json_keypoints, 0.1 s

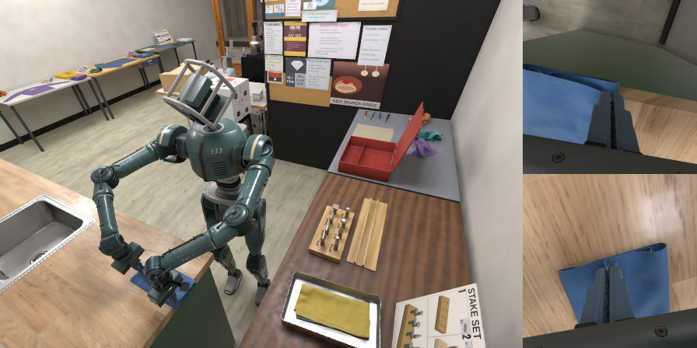R 492 -180 90, -16 2 -99, -98 13 16, 3. L 563 45 99, 1 -1 -100, 99 -14 1, 2. Base. Camera 847 563 1005, -73 -32 -61, -35 93 -7
{"right": {"points": [510.4, -182.1, 208.9, 502.9, -181.4, 88.6, 480.7, -178.4, 92.2]}, "left": {"points": [561.6, 45.9, 218.9, 573.7, 43.6, 99.0, 552.1, 46.6, 98.8]}, "base": [0.0, 0.0, 0.000]}

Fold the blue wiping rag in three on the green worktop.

{"right": {"points": [511.2, -181.7, 207.7, 504.3, -181.0, 87.3, 480.9, -177.9, 91.1]}, "left": {"points": [563.7, 46.6, 217.1, 574.3, 44.1, 97.2, 554.5, 46.9, 97.0]}}
